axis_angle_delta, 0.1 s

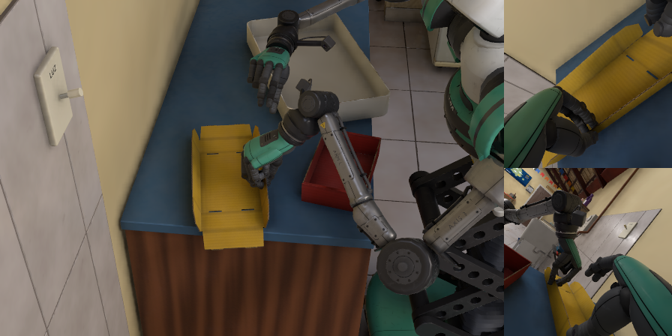R 498 -125 108, 22 66 -72, 21 69 69, 81, tips 15 -3 125, 24 94 125, 6 93 125, -10 40 66, -22 39 60. L 518 39 37, -1 0 -100, -100 0 1, 0, tips 15 -38 124, 24 -50 124, 5 -49 124, -10 -40 59, -21 -40 54. Base. Camera 554 1113 981, -1 -76 -65, -100 2 -1

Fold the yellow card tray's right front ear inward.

right position: 0.1 0.6 -3.5; rotation: 0.89 -0.20 0.41 1.2; gripper: 7.8; thumb: 0.0 0.3 0.0; index: 0.0 -0.1 0.0; middle: 0.0 -0.1 0.0; ring: -0.1 0.0 0.0; little: 0.0 0.0 0.0
left position: 0.1 0.1 -2.3; rotation: 0.58 0.80 0.15 0.7; thumb: 0.2 -2.2 -0.9; index: -0.2 0.8 -0.3; middle: 0.0 0.9 -0.4; ring: 0.0 -0.1 -0.2; little: 0.0 -0.1 -0.1
base: 0.0 0.0 0.0
